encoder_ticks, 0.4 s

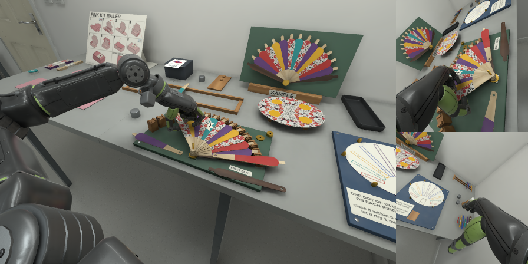R joints 143 63 -97 85 97 -98 22, 440 -385 1163, 0 0 -100, 100 0 0, 96, tips 15 -12 123, 21 106 124, 4 106 125, -13 107 122, -28 104 102. L joints 111 86 -99 116 102 -61 -9, 418 327 907, 4 -3 -100, -79 62 -5, 21, tips 17 -22 107, 17 -72 108, 7 -43 74, -10 -40 66, -21 -39 59. Torso joints 272. Base. Head 35 40. Camera 90 49 1251, 63 44 -64, 58 -82 0
3676,2761,943,3014,3149,935,2301,96,15,-12,123,21,106,124,4,106,125,-13,107,122,-28,104,102,3314,3031,922,3365,3213,1353,1943,21,17,-22,107,17,-72,108,7,-43,74,-10,-40,66,-21,-39,59,272,0,0,2048,2450,2500

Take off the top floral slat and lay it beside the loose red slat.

3676,2761,943,3014,3149,935,2301,96,15,-12,123,21,106,124,4,106,125,-13,107,122,-28,104,102,3301,3033,915,3370,3205,1370,1939,21,17,-22,107,17,-72,108,7,-43,73,-10,-41,66,-21,-39,59,272,0,0,2048,2450,2500
